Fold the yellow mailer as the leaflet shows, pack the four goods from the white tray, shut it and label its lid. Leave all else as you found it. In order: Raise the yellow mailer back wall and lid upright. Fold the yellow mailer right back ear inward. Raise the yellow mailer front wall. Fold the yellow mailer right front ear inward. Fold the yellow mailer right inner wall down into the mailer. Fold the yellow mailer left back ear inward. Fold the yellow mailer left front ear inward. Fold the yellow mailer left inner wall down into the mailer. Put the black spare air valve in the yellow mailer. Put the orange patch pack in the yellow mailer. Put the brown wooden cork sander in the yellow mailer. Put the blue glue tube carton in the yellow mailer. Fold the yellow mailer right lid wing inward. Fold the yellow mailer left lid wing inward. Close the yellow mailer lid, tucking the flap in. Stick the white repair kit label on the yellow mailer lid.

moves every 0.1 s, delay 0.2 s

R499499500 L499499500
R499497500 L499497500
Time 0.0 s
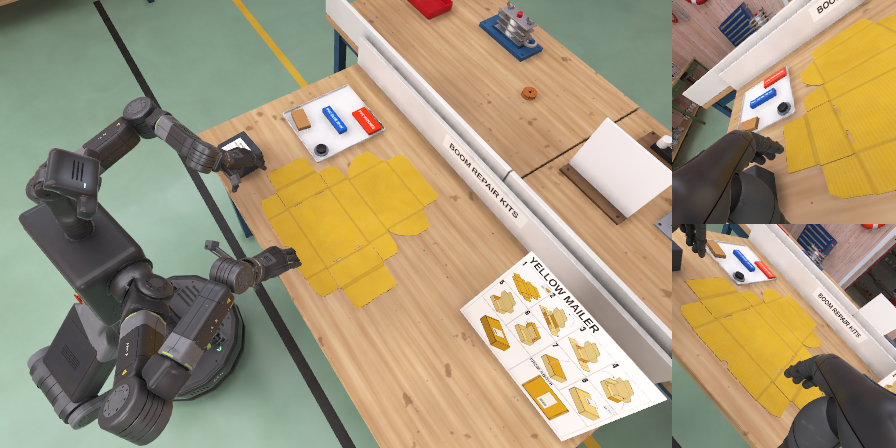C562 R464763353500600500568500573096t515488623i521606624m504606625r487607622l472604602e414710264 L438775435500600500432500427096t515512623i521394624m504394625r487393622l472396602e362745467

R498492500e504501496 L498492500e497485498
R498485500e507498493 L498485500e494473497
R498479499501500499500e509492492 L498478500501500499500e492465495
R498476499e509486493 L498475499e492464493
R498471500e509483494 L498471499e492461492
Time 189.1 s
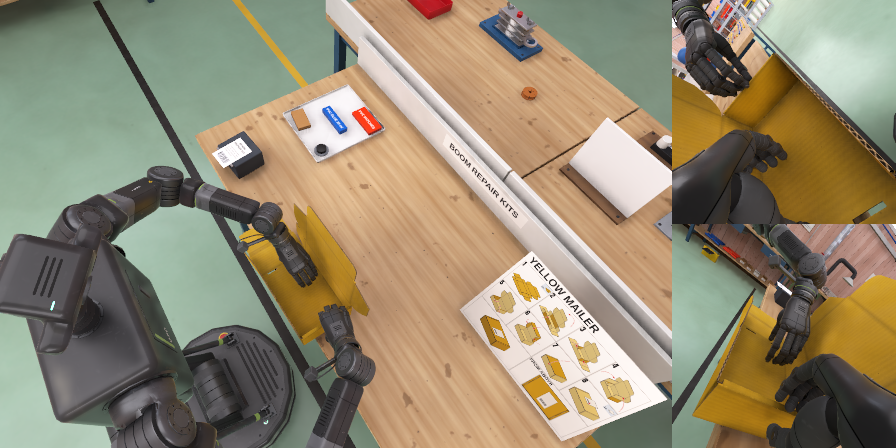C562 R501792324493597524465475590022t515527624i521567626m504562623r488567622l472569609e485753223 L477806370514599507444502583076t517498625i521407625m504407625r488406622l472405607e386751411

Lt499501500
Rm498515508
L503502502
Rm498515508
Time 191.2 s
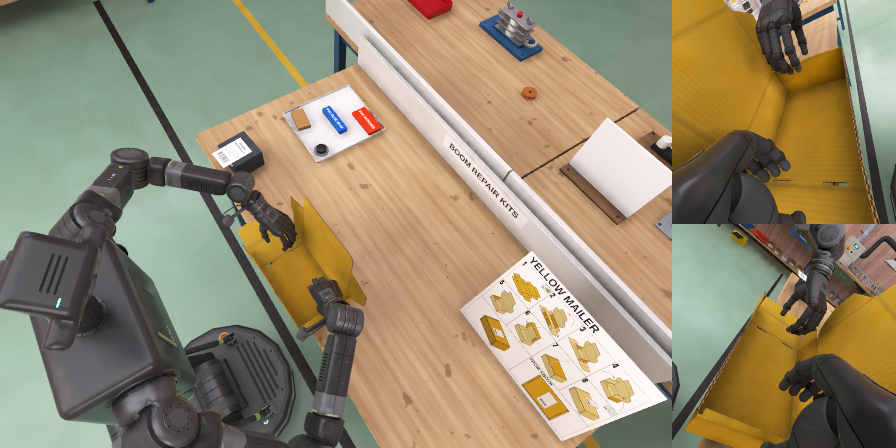C562 R495790342499600501454498589060t515509625i521584626m504585626r487585622l473587610e493754247 L458799393499598481407506535045t515483625i521424626m504423625r488422622l473420609e361741419

R496530507t500503500 L492497522486481501500
R498541501500499500500t499510501 L494498522486481501500
R502501500500500500500t498512501i500505500m500504500r500505500l500501500 L502500500500500500500
Rl500502500
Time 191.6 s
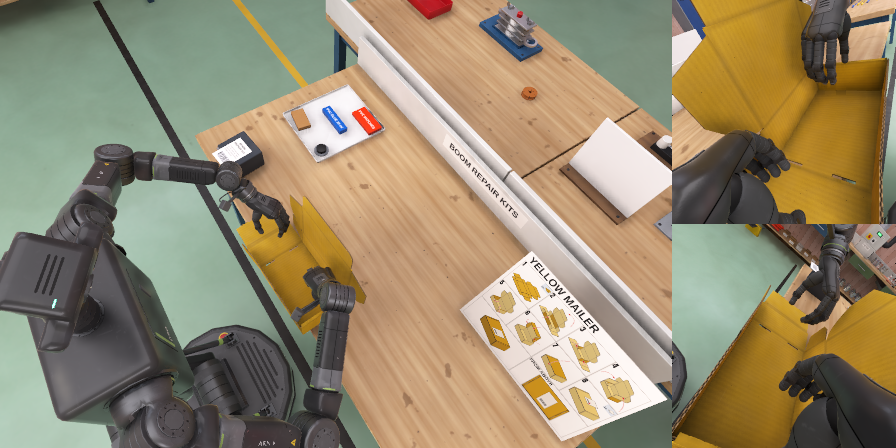C562 R492792347504600494452508588072t515497624i521584626m504584626r487585622l473587610e494753255 L454797402505593463401508508046t515484625i521423626m504423625r488422622l473420609e354738419

R503497499503500502500t499515501m500504500
R503497499t498516501l500503499
Rt498515500
Rt500503500i500502500m500499500l500501500
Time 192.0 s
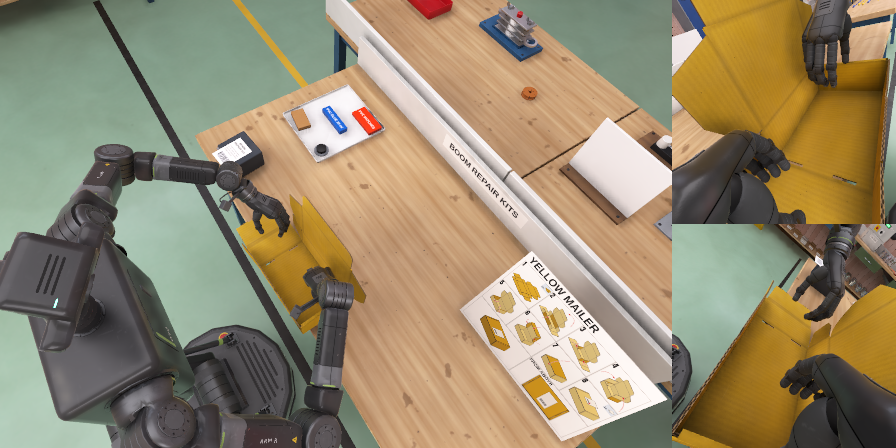C562 R494791347504600493453508588066t515508625i521589626m504589626r487590622l473589609e495753256 L456798400503594467401508515046t515484625i521423626m504423625r488422622l473420609e355738419

R498496501t501502500i500497500m500495500r500495500l499497500 L497498505497496500500
R496491506502499501500t501500500i500497500 L494497515493490500500
R494494513503498502500i500492500m500495500l500496500 L492497524490485500500
R493504519503497502500i500497500m500496500r500496500l500498500 L491497527489484500500
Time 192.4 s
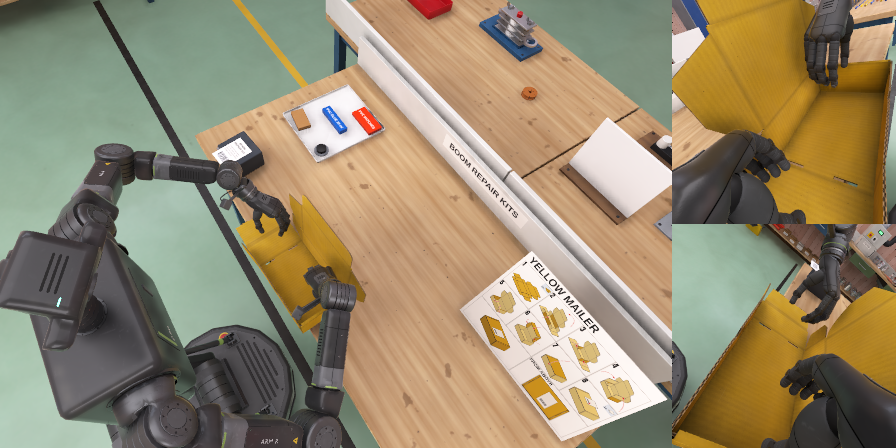C562 R493791348503600496452505588058t515513625i521587626m504585626r487586622l473586609e494753256 L455797402505593463401508509046t515484625i521423626m504423625r488422622l473420609e353738419

R494519518502498502500t500499500i500497500l500498500 L491497527488483500500
R496531512502499501500t500502500i500500499 L491497526488484500500
R498537505t500507499i500498499m500498499 L493498525488484500500
R498537501t500499500i500499500m500500499 L496498524489485500500
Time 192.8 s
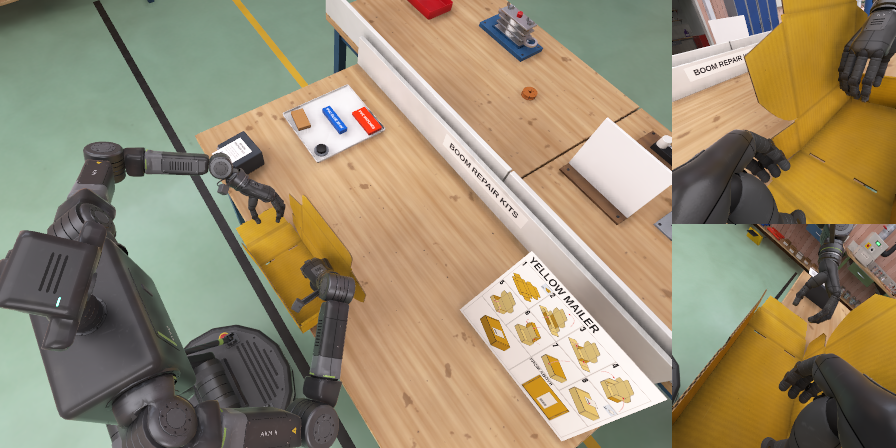C562 R490797356500600499450501586054t515513625i521583626m504581626r487582622l473584609e492756261 L451796413515586451402508485046t515484625i521423626m504423625r488422622l473420609e348735419

R499531499m500501500 L506501521490488499500
R499526499t500496500 L519504517490491498500
R500519500 L533508512490495497500
R500516500 L544510510491497497500
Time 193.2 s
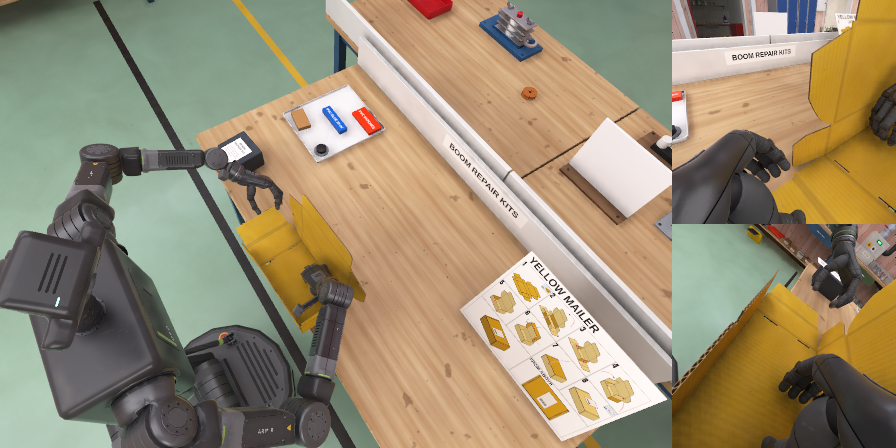C562 R490810356500600500450500586054t515513624i521581626m504581625r487582622l473584609e488759262 L453797421525577442406506467046t515484625i521423626m504423625r488422622l473420609e349739417

R501518498 L539509506494499497500e540520495
Ri499503500 L522505503497499499500e522508498
Rt499505501 L507502502
Ri499505501
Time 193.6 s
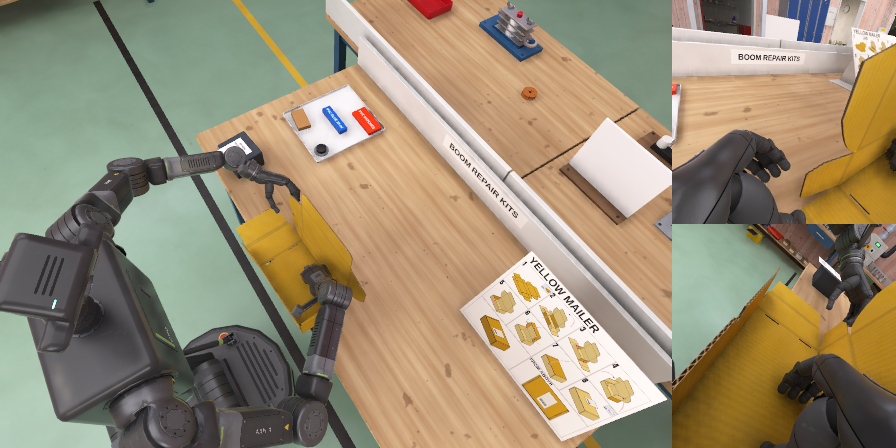C562 R490810357500600501449499586055t516509624i522578625m504580625r487582622l473584609e487760263 L467799424530570436407506464046t515484625i521423626m504423625r488422622l473420609e363747415

R501518496499500500500t499506501i498506501
Rt499507501m500502501
Ri498507501
Rt498508501i498508501m500502501 L503500500
Rt498508500
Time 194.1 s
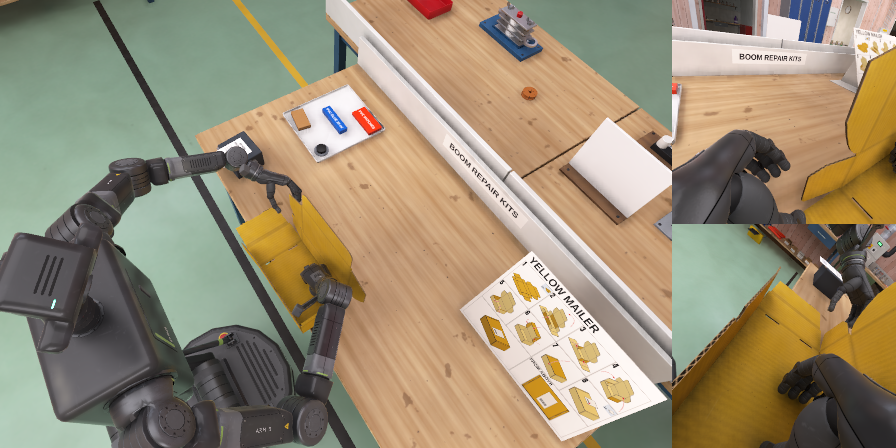C562 R489810357500600500449500586055t516509624i521578625m504581625r487582622l473584609e488759264 L466799424530571436407506464046t515484625i521423626m504423625r488422622l473420609e363747415

Rt499504500i500502500m500501500
Rt499509499i500496500m500498500
Rt500515498i500492499m500496499
Rt500520498i500490499m500496499
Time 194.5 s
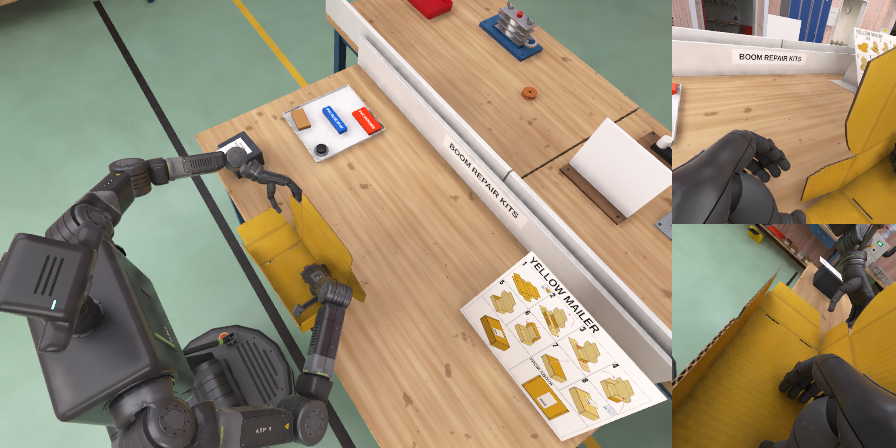C562 R490810357500600500449500586057t516509625i521581626m504581625r487582622l473584609e488759264 L467799424530571436407506464046t515484625i521423626m504423625r488422622l473420609e363747415

Rt500519498i500492499 L503500497
Rt499516499i500494500m500500501 L507503487
Rt499512500i500495500m500502501 L511506476
R501518495t499509500i499496501 L512508470500499500500
